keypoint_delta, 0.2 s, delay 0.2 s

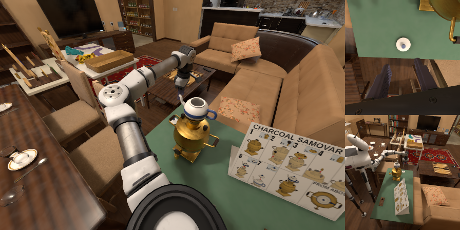R 48 411 569, -7 100 2, -37 -1 -93, 42. Base. Camera 660, 0 71 70, 100 0 0

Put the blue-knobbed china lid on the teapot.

R473598511511500497509501497 B500500500
